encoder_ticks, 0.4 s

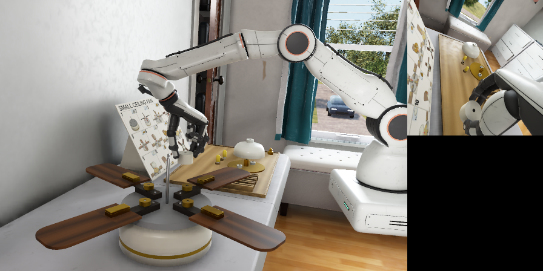R joints 1 49 62 -65 122 99, 663 -112 99, 0 1 -100, -76 -65 0, 45, tips 21 32 177, 34 97 178, 9 99 178, -14 60 80, -31 59 72. Torso joints 417. Base. Camera 497 1046 432, 9 -97 -23, -99 -10 5
2059,2603,2752,1307,3431,3178,45,21,32,177,34,97,178,9,99,178,-14,60,80,-31,59,72,417,0,0,2048

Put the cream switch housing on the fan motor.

2012,2541,2742,1234,3525,3071,30,22,41,175,33,92,177,9,94,177,-14,60,79,-30,59,72,417,0,0,2048
